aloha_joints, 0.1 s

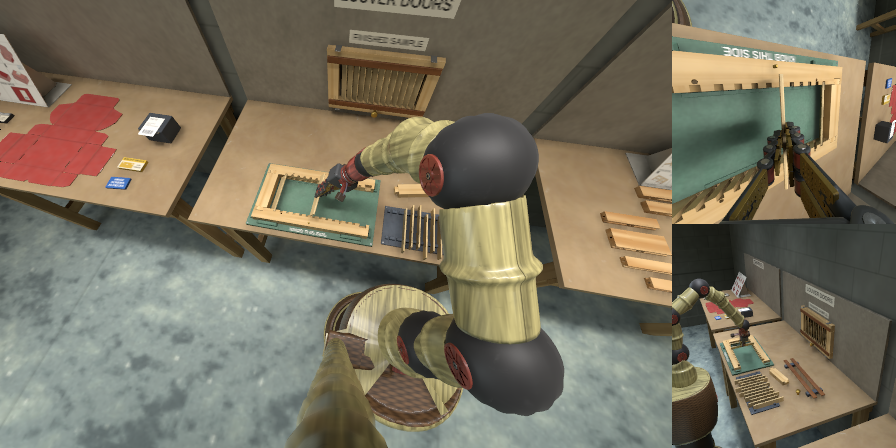R joints -23 1 50 94 63 35 -30, 480 349 100, 4 57 -82, 0 82 57, 5. Torso joints 267. Base. Head 11 66. Camera 35 205 846, 40 7 -91, 19 -98 0
[-0.405, 0.012, 0.871, 1.643, 1.107, 0.611, -0.522, 0.04, 0.267, 0.000, 0.000, 0.000, 0.187, 1.150]

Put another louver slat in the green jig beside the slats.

[-0.455, 0.030, 0.954, 1.543, 1.316, 0.636, -0.649, 0.00, 0.267, 0.000, 0.000, 0.000, 0.187, 1.150]
